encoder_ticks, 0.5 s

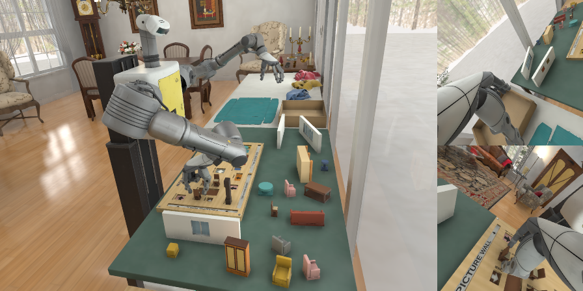R joints 82 83 -108 120 -64 82 44, 315 -327 50, -4 0 -100, -100 4 4, 20, tips 15 26 134, 17 75 135, 7 48 73, -11 45 65. L joints -5 81 34 115 99 -83 -8, 474 540 236, 0 0 -100, -87 50 0, 104, tips 9 10 133, 25 -112 135, 7 -113 135, -11 -113 131. Torso joints 638. Base. Camera 645 -1125 596, -26 87 -41, 96 25 -8
2984,2988,815,3419,1324,2977,2545,20,15,26,134,17,75,135,7,48,73,-11,45,65,1986,2971,2432,3353,3174,1107,1960,104,9,10,133,25,-112,135,7,-113,135,-11,-113,131,638,0,0,2048

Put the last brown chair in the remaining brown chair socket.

3069,3003,878,3343,1411,3122,2513,19,15,26,135,17,76,135,7,47,79,-11,44,70,1987,2972,2430,3352,3174,1107,1960,104,9,10,133,25,-112,135,7,-113,135,-11,-113,131,638,0,0,2048
